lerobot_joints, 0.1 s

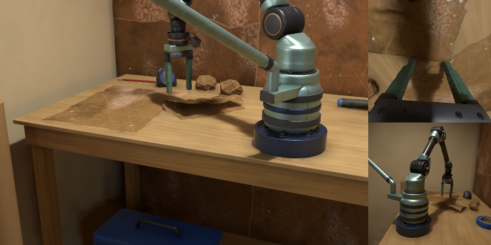R joints 0 36 99 46 5, 439 3 880, -1 0 -100, 7 100 0, 62. Camera -701 888 1259, 74 -59 -32, -62 -78 -1
{"j1.pos": -0.4, "j2.pos": 36.1, "j3.pos": 98.9, "j4.pos": 45.7, "j5.pos": 4.6, "grip.pos": 78}

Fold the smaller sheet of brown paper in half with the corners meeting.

{"j1.pos": 0.0, "j2.pos": 35.5, "j3.pos": 99.8, "j4.pos": 45.5, "j5.pos": 7.0, "grip.pos": 78}
